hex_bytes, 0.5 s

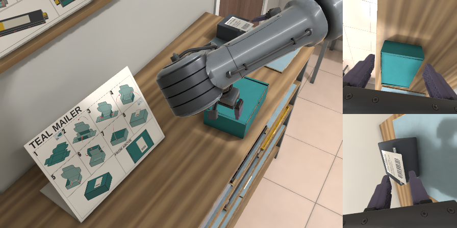R 379 907 1434, -70 53 48, 43 85 -30, 36. L 158 822 814, 17 94 30, -86 0 50, 94. Base. Camera 1872, -1 72 69, 100 1 0

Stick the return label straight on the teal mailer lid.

7FA8059CB80480C80C9E9800800800800800800007800800800
